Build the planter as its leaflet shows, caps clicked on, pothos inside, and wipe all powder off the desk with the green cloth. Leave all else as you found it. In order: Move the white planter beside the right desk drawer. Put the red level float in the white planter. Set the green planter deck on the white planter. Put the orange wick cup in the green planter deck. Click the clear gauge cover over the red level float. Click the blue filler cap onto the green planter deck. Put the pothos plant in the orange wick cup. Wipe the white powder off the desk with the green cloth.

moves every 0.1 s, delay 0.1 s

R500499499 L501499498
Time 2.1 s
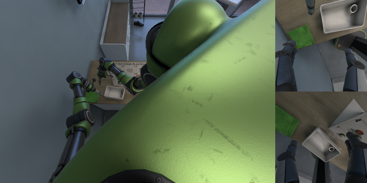C570 R421711361496600500574503567126t500425646i512574647m488574647e499643313 L406700323498600504591503458126t500575645i512426647m488426647e431624253 E445569

Rt500498499i500503499m500503499
Rt500490495i500510495m500510495
Rt500480488i500520489m500520489
Rt500476484i500524485m500524485
Rt500482486i500519486m500519486
hold
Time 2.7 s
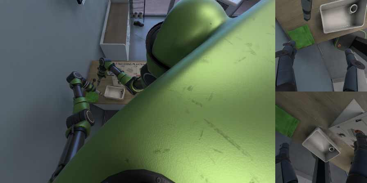C570 R421711361496600500574503567126t500403633i512595635m488595635e498643313 L406700323499600504591503458126t500575645i512426647m488426647e431624253 E445569

R501499498t500496496
hold
Rt500500501i500499501m500499501 Lt500499500i500501500m500501500
Rt500510507i500490506m500490506 L499499498502498500500t500491500i500509500m500509500
Rt500513509i500487509m500487509 L497498498504495500500t500488500i500512500m500512500
Ri500488508m500488508 L494496496507490500500t500489500i500511500m500511500
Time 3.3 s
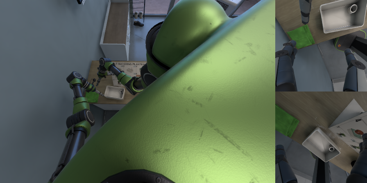C570 R422711361496600500574503567126t500400630i512599631m488599631e499643313 L406700323499600504591503458126t500572646i512429647m488429647e431625253 E445569

Rt500508505i500490507m500490507 L491493494510485499500t500489500i500511500m500511500
Rt500506504i500492505m500492505 L489490490513482499500t500489500i500511500m500511500
Rt500505504i500494504m500494504 L489487488514480499500t500489500i500511500m500511500
R502501497501498501500t500505503i500496502m500496502 L489484485515479499500t500489500i500511500m500511500
R505503494502496504500i500495502m500495502 L490481484515478499500t500489500i500511500m500511500
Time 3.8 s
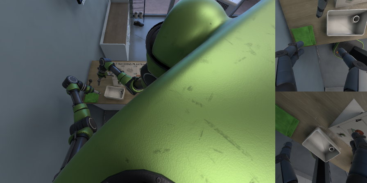C570 R422711361496600500574503567126t500414639i512583641m488583641e499643313 L403698321497599517597507477089t500554646i512448647m488448647e433633243 E445569

R510508489504491507500i500499500m500499500 L489479482515478499500t500489500i500511500m500511500
R515512484506487510500t500501501 L489477480514478499500t500489500i500511500m500511500
R519515480508483512500i500501500m500501500 L488476478513477500500t500489500i500512500m500512500
R522517477509481513500 L487475477513477500500i500507500m500507500
R523518476509480513500 L487474477513477501500t500490498i500507499m500507499
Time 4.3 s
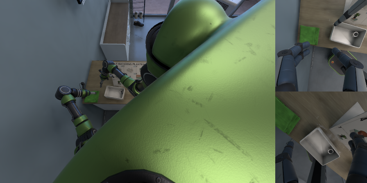C570 R425715357486599504565506576126t500418641i512581642m488581642e505646307 L398690315491594534599507508055t500537646i512464647m488464647e439643227 E445569

R524518477509479512500 L488473476513477501500t500496500i500504500m500504500
R524517476508479512500 L489473476513477501500t500490498i500508499m500508499
R523515476508479512500 L490472475512477501500t500480494i500516496m500516496
R523515474508480512500 L491474477511479501500t500495499i500504499m500504499
R522514472508480513500 L493477480509482501500t500508502i500496501m500496501
